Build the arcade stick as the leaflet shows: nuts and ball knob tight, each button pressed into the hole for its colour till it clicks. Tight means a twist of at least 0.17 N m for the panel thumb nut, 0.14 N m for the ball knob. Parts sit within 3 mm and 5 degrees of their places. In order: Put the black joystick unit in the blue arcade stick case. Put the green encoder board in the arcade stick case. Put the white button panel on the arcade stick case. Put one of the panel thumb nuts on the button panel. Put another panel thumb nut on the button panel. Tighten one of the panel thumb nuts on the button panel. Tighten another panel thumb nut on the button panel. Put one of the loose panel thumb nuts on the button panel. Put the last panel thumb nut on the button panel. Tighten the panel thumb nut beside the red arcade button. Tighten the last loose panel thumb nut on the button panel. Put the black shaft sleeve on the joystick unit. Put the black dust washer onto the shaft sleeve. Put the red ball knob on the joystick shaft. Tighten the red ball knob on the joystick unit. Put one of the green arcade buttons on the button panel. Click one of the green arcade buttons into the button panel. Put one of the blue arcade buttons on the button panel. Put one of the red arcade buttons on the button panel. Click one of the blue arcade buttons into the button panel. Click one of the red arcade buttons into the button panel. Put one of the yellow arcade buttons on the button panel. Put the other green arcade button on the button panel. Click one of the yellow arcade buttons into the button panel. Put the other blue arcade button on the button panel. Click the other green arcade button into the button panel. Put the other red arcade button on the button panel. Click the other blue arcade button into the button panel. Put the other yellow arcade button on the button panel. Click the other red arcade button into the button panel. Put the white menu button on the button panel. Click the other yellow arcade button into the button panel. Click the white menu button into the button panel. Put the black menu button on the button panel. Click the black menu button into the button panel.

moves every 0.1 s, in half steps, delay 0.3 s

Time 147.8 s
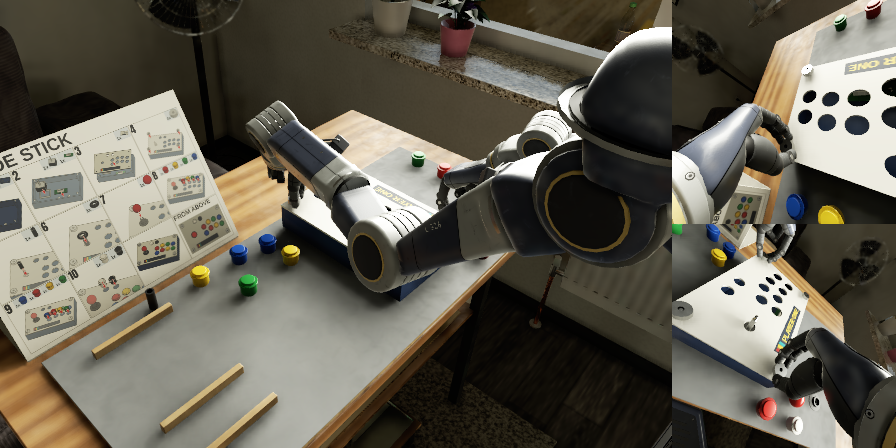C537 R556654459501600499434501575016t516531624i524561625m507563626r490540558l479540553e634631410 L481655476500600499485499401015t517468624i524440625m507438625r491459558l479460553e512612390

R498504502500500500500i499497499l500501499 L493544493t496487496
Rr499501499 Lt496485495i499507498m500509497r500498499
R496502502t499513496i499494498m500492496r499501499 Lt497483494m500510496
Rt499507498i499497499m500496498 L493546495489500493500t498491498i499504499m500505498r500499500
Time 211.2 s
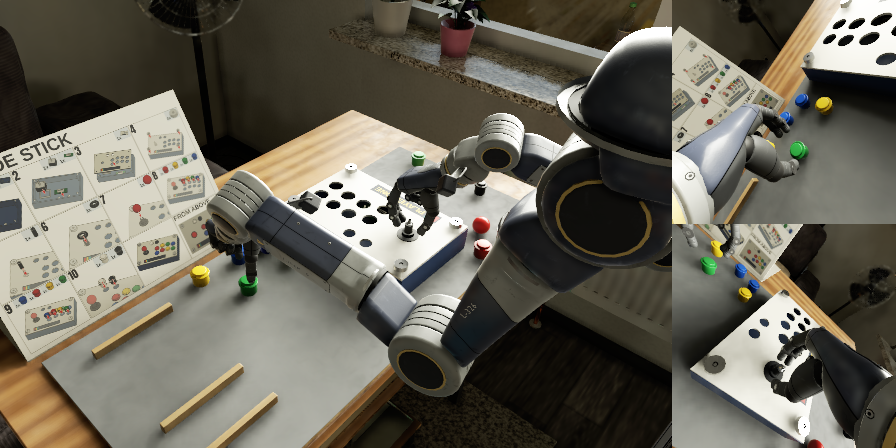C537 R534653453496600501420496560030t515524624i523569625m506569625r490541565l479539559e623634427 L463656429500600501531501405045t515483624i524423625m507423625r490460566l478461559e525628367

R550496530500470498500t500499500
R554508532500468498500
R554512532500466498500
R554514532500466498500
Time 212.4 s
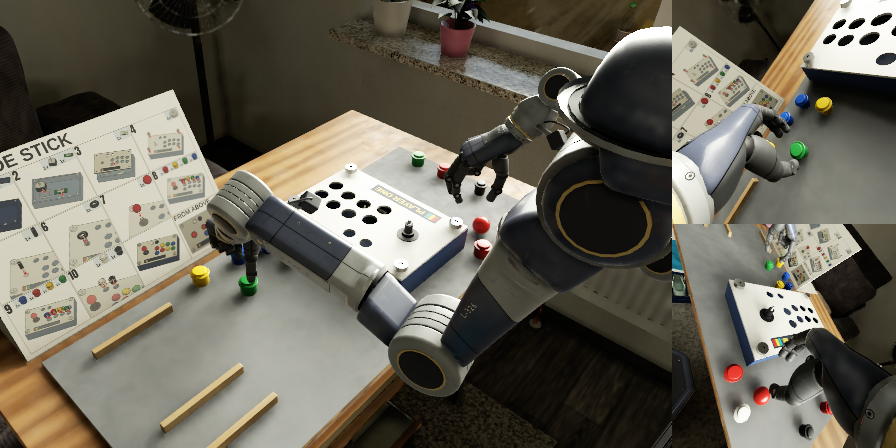C537 R565648469499600500400499502045t515517624i523576625m506577625r490540566l479539559e624634420 L463656429500600501531501405045t515483624i524423625m507423625r490460566l478461559e525628367

R505526505500496500500
R498520502
R496514502
hold
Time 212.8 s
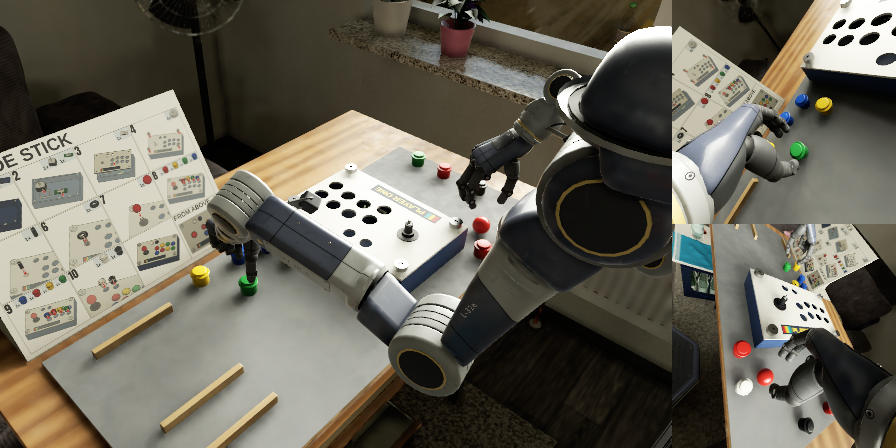C537 R573653473499600500401499485045t515517624i523576625m506577625r490540566l479539559e622634421 L463656430500600500531501405045t515483624i524423625m507423625r490460566l478461559e525628367

R498506504
hold
hold
hold
hold
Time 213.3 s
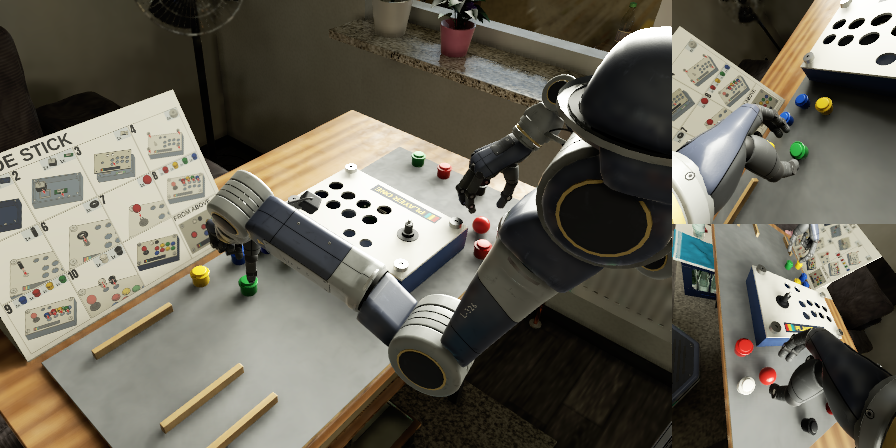C537 R573655473500600500401500485045t515517624i523576625m506577625r490540566l479539559e622634420 L463656429500600500531501405045t515483624i524423625m507423625r490460566l478461559e525628367

R498524502500498500500
R498544504
R498550504
R498548502
R498536502
R496524502t500505500i500496500m500496500
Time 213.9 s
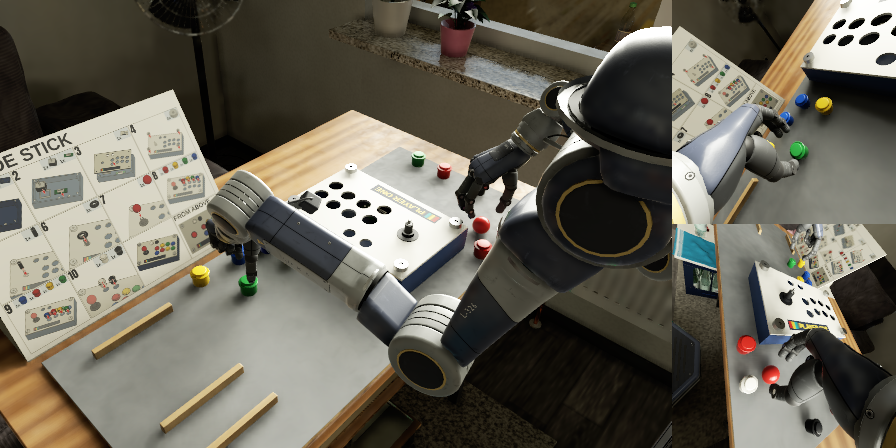C537 R573659473500600500401500484045t515517624i523576625m506577625r490540566l479539559e623634419 L463656429500600501531501405045t515483624i524423625m507423625r490460566l478461559e525628367

R496514502
Rt500505500i500496500m500496500
Rt500504500i500496500m500496500
Rt500504500i500496500m500496500
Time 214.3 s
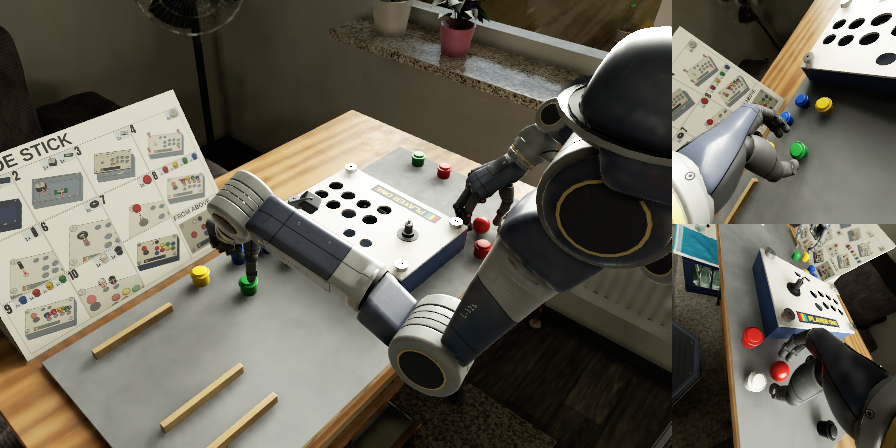C537 R573667473500600500401500485043t515518624i523575625m506576625r490540566l479539559e623633417 L463656429500600501531501405045t515483624i524423625m507423625r490460566l478461559e525628367

R498506502t500501500i500499500m500499500
Rt500504499i500499500m500499500r500500499
Rt501511498i500495499m500496499r500500497l500500498
R497504504t501517496i499492499m500492498l501500497
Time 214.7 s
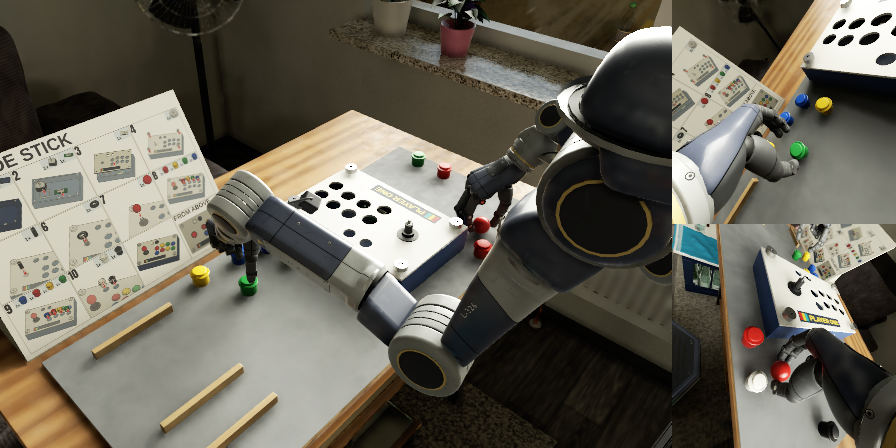C537 R573667473500600500401500485032t515523624i523570625m506570625r490540566l479539559e624633417 L463656429500600501531501405045t515483624i524423625m507423625r490460566l478461559e525628367

R497498504i499492498r500500497
R496492502t501515496i499491498m500491498r500500497l501501497
R498482502t501515496m500491497r500500497
R498472502t501516496r500500497l500500498
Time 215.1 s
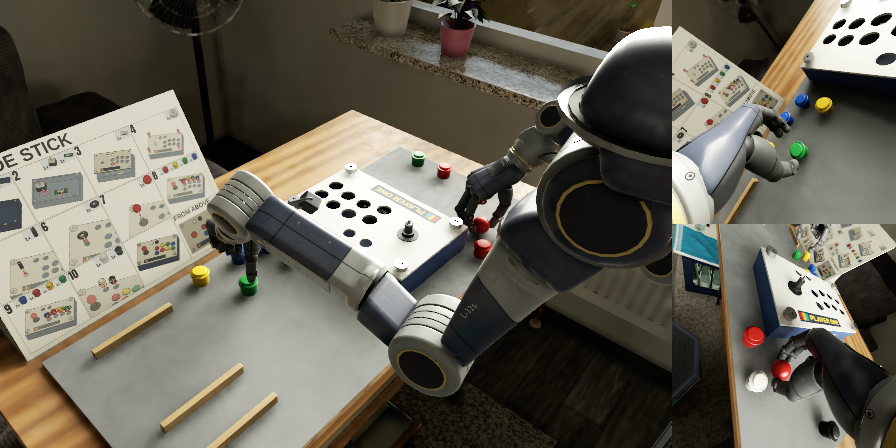C537 R573667473500600500401500485027t515527624i524569625m506569625r490540564l479539558e624633417 L463656429500600501531501405045t515483624i524423625m507423625r490460566l478461559e525628367

R496468502r500500497l500500498
R497470504
R498484504r500501498l500501498
hold
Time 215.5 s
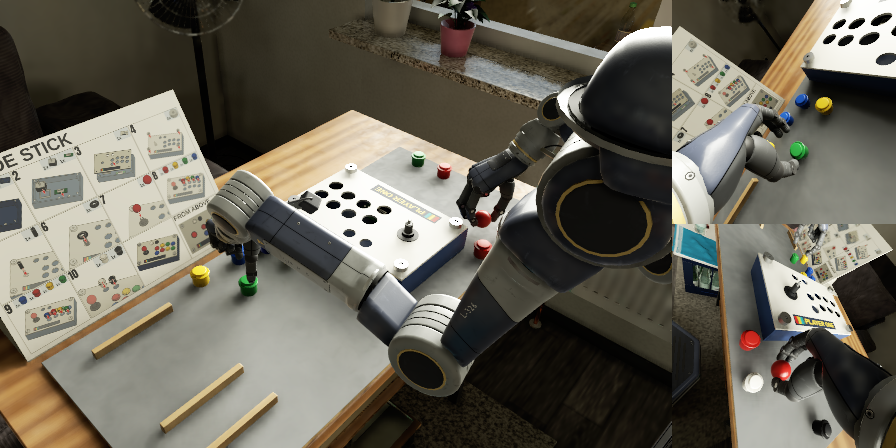C537 R573662473500600500401500485026t515527624i524568625m506568625r490540560l479540555e623633418 L463656429500600501531501405045t515483624i524423625m507423625r490460566l478461559e525628367

hold
Rr499501499l500501499
hold
R490492499
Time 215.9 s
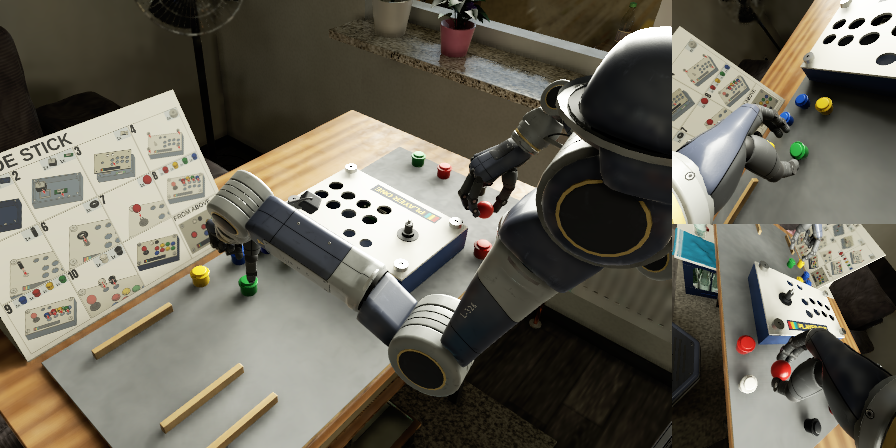C537 R573658473500600500401500484026t515527624i524568625m506568625r490541558l479541552e623634420 L463656429500600500531501405045t515483624i524423625m507423625r490460566l478461559e525628367

R479468494r500502499
R460452485
R436448473
R419452463
R410458458
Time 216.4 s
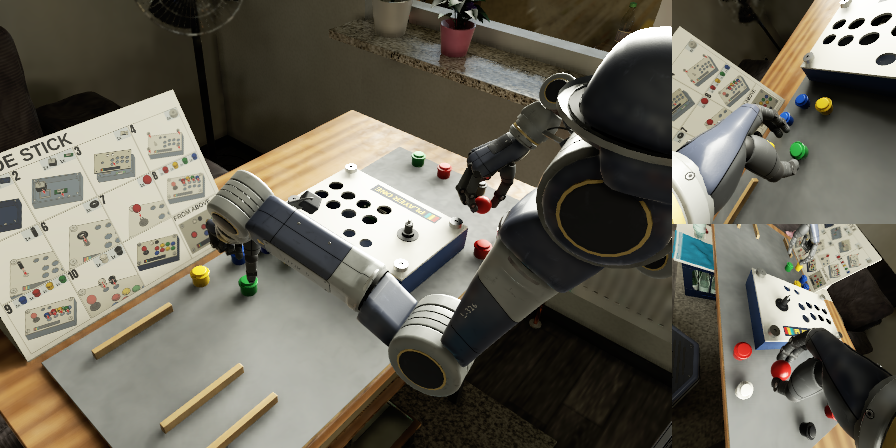C537 R570652471500600501401500485026t515527624i524568625m506568625r490542556l478542551e622634421 L463656429499600500531501405045t515483624i524423625m507423625r490460566l478461559e525628367

R406466459
R404474457498500500500
R413484460
R427496466e497500510
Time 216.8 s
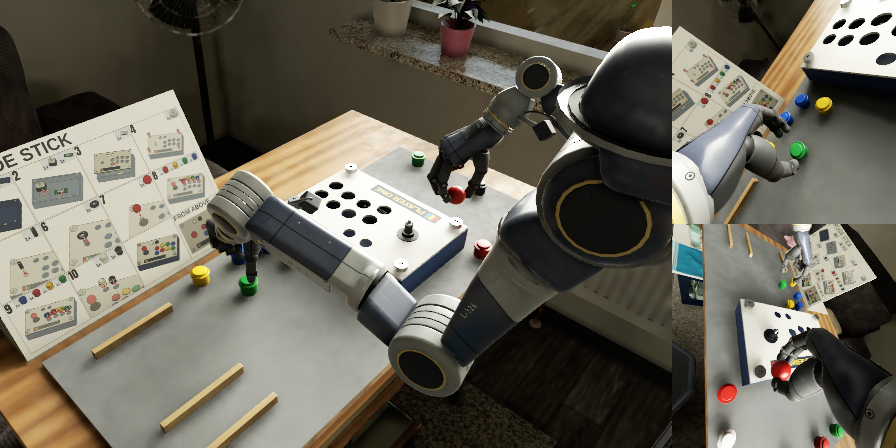C537 R553642462500600501401500485026t515527624i524568625m506568625r490543556l478542551e620634429 L463656429499600500531501405045t515483624i524423625m507423625r490460566l478461559e525628367

R449508476
R473520491
R488524497
R496520500
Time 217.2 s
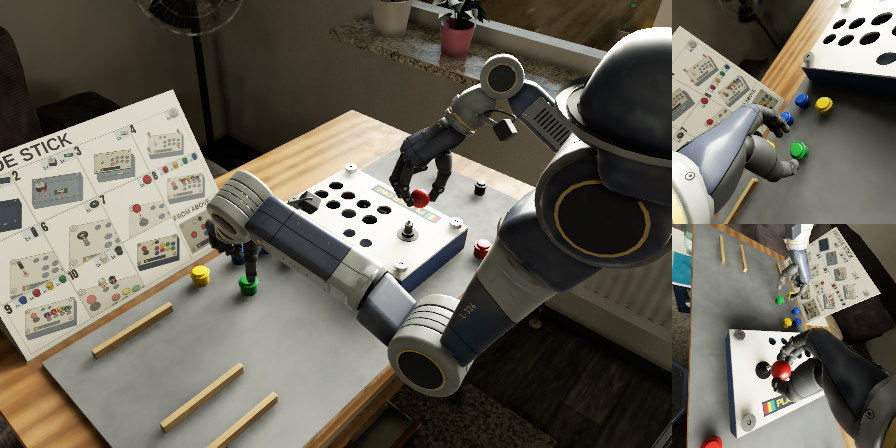C537 R536638454501600500401501485026t515527624i524568625m506568625r490543556l478542551e613633439 L463656429500600501531501405045t515483624i524423625m507423625r490460566l478461559e525628367

R496512502
R497508504
hold
hold
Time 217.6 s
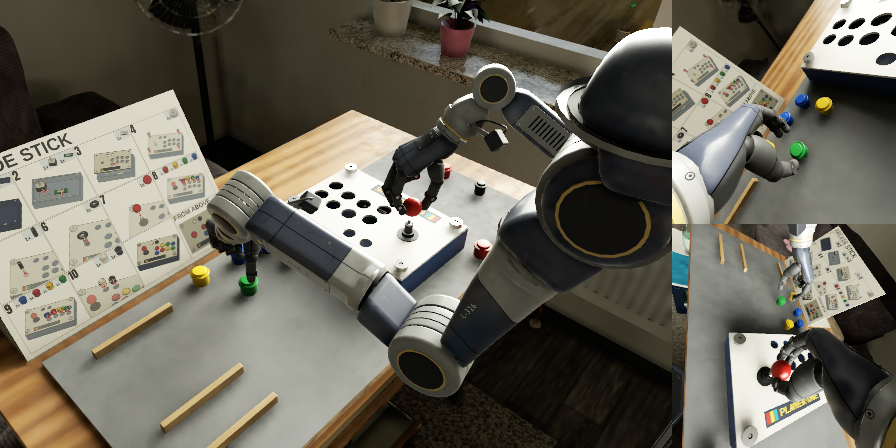C537 R534641453500600500401500485026t515527624i524568625m506568625r490543556l478542551e614633439 L463656429499600501531501405045t515483624i524423625m507423625r490460566l478461559e525629367

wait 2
R496510502
R496516502
R498518502
R498516502
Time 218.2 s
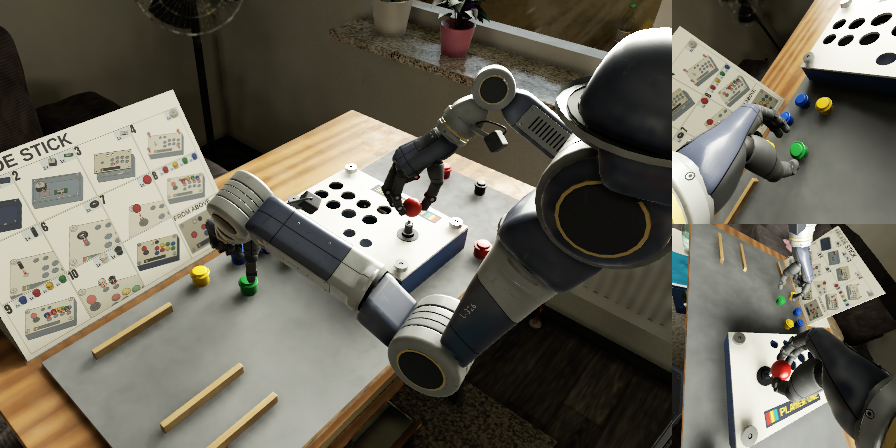C537 R534642453500600500401500485026t515527624i524568625m506568625r490543556l478542551e614633439 L463656429500600501531501405045t515483624i524423625m507423625r490460566l478461559e525629367

R496516502
R496516502
R496514500
hold
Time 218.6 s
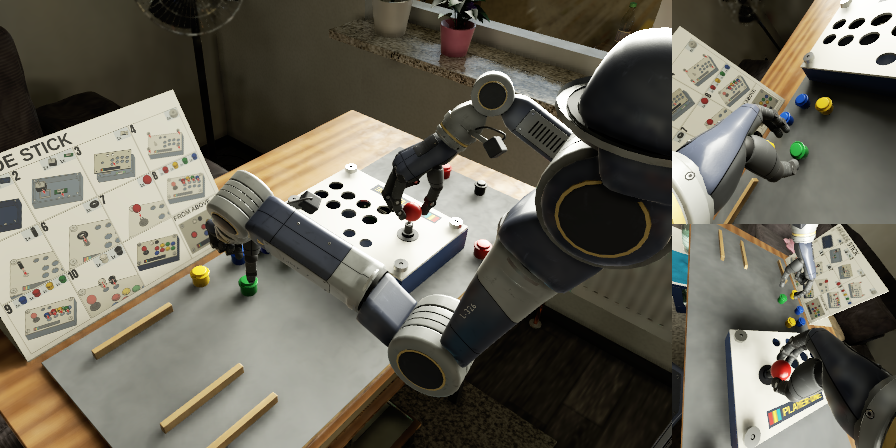C537 R534645453500600500401500485026t515527624i524568625m506568625r490543556l478542551e615633437 L463656429500600501531501405045t515483624i524423625m507423625r490460566l478461559e525629367

hold
Rt502518495i499492498
R494506501500508500500t502520494i499491498m500491497
R494506501500544500500
R494506501502584500500
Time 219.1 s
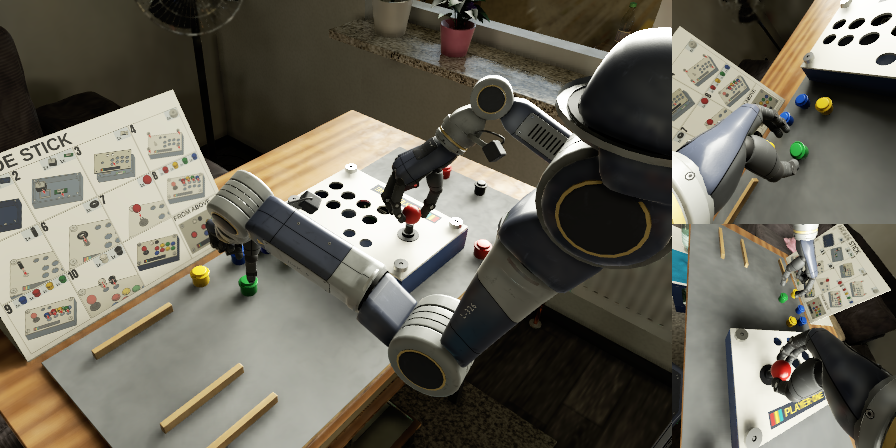C537 R534646453500600500401500485026t515526624i524567625m506568625r490543556l478542551e616633436 L463656429500600501531501405045t515483624i524423625m507423625r490460566l478461559e525629367

R496506500502600500500
R496506500500602500500
R496506502500602500500t503519494
R496506502500604500500
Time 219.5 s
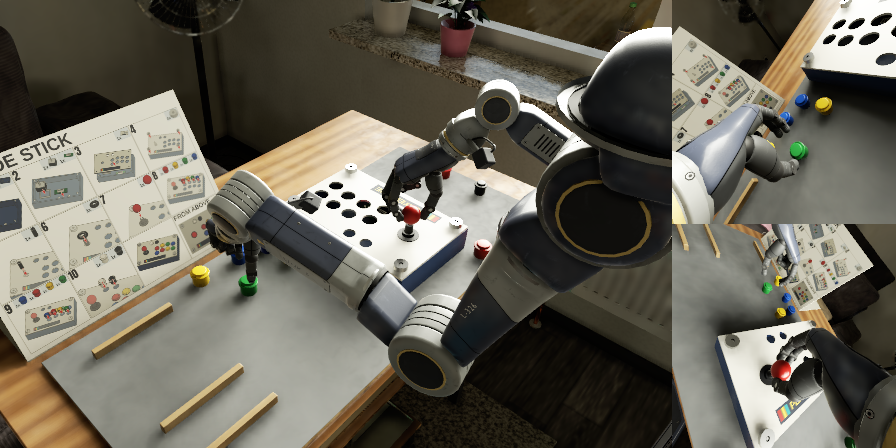C537 R534646453500600500402500518026t515527624i524567625m506568625r490543556l478542551e618634432 L463656429499600500531501405045t515483624i524423625m507423625r490460566l478461559e525629367

R496506500500606500500
R496506500502602500500t502515496i499493498m500493498
R496504500502568498500t501506499i499497499m500497499
R496504500500522498500t500499500i500501500m500501500
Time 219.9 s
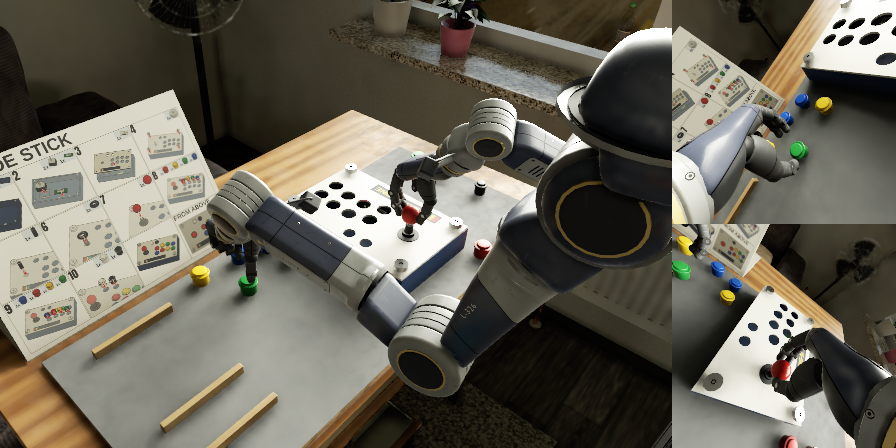C537 R534646453500600499434501575026t515527624i524567625m506568625r490543556l478542551e614633435 L463656429500600500531501405045t515483624i524423625m507423625r490460566l478461559e525629367

R496506502500468498500t500498500i500502500m500502500
R498506502500422498500t500497500i500503500m500503500
R498504502500402500500t500496500i500504500m500504500
R496502502500398500500t500495500i500505500m500505500r500500503l500500502
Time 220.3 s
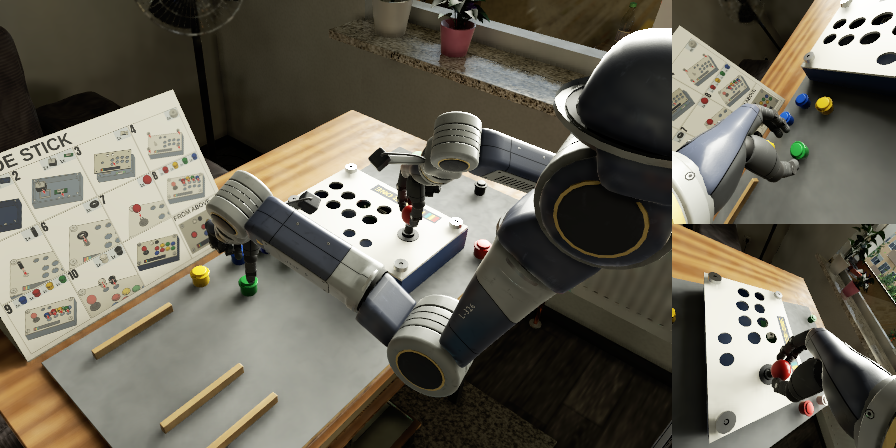C537 R533646453500600500487500599028t515526624i524568625m506569625r490543556l478542551e603631439 L463656429500600501531501405045t515483624i524423625m507423625r490460566l478461559e525629367

R496504502500396500500t500496500m500503500r500499504l500499503
R494504503500396502500m500501500r500496505
R494504503500398502500r500498505l501498505
R496504502500398502500t500504500i500497500m500497500r500499506l501498506
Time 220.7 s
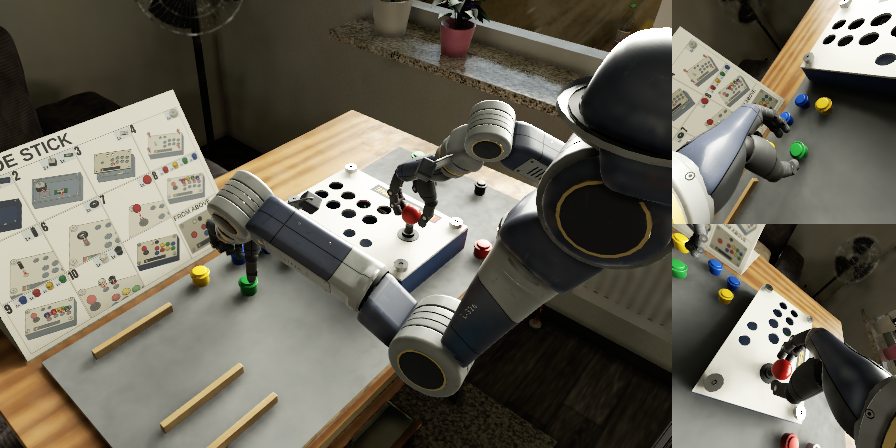C537 R534646452501600499436501577035t515522624i524572625m506573625r490543556l478542551e616634433 L463656429500600501531501405045t515483624i524423625m507423625r490460566l478461559e525629367

R496506502500396500500t500505500i500495500m500495500
R496506502500396500500
R494506503498396500500t500504500i500495500m500495500
R494504503498402500500t500499500i500495500m500495500
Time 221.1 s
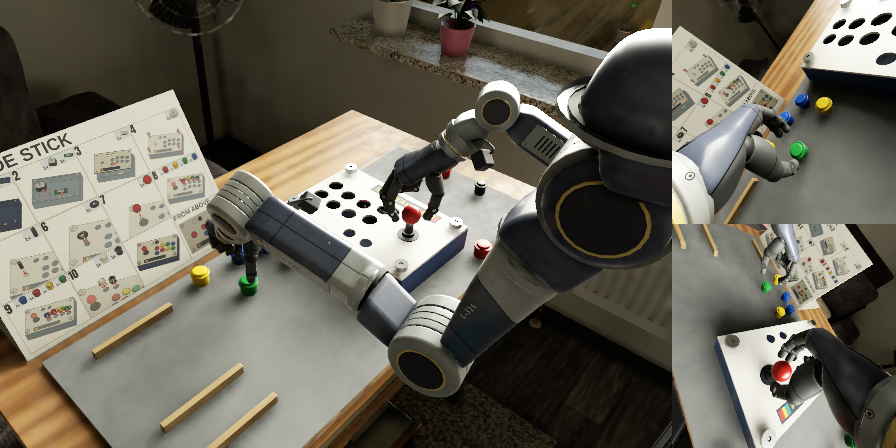C537 R534646452500600500400500500039t515520624i524574625m506574625r490540564l479539558e617634434 L463656429500600501531501405045t515483624i524423625m507423625r490460566l478461559e525629367

R496504502498436498500t500504499i499498499m500498499e491490529
R496506502498482498500t501517496i499495499m500495498r500500498l500501498
R496506502500536500500t502528491i498490497m500491496r500500497l501500497
R498506500500578500500t502528490i499489497m499487495r500500497l501500497
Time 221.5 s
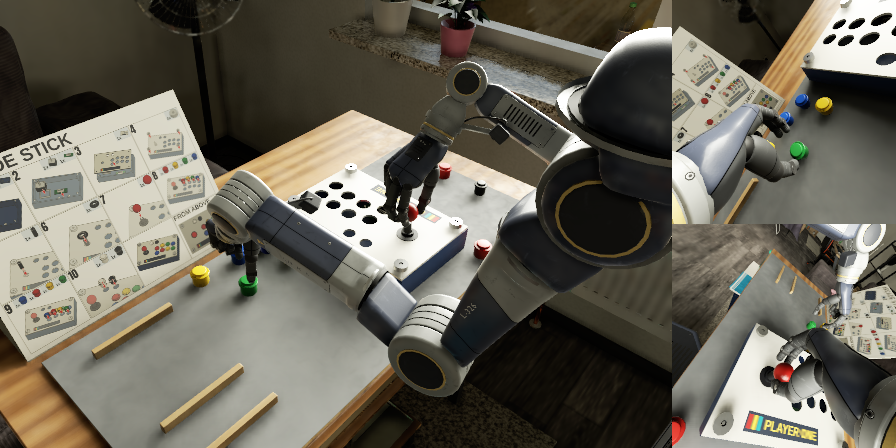C537 R533646453499600501422500437030t515524624i524568625m506569625r490540566l479539560e607630448 L463656429499600501531501405045t515483624i524423625m507423625r490460566l478461559e525629367

R498504502500598500500t501525491i499490497m499482494r500500497l501500497
R497504504500602500500t500522492m499481493r500500497
R497504504500602500500t500519494i499495499m500483494r500500497l500500498
R497504504500602498500t499515495i500499500m500487496r500500497l500500498
